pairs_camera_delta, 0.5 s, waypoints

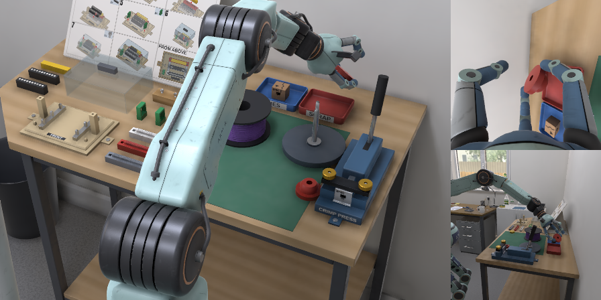R 286 -192 1668, 63 20 75, -59 75 30, 61, tips 0 -41 147, 33 17 150, -33 16 150. Base. Camera 1024, 0 -78 -63

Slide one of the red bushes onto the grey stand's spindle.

position x=-155 y=+33 z=-101 rotation rx=+1.5 ry=+15.9 rz=-4.0 grip=-15 thumb thumb_x=+0 thumb_y=+0 thumb_z=+0 index index_x=-9 index_y=-2 index_z=-1 middle middle_x=+9 middle_y=-1 middle_z=-1 | base forward=+0 left=+0 turn_left=+0.0
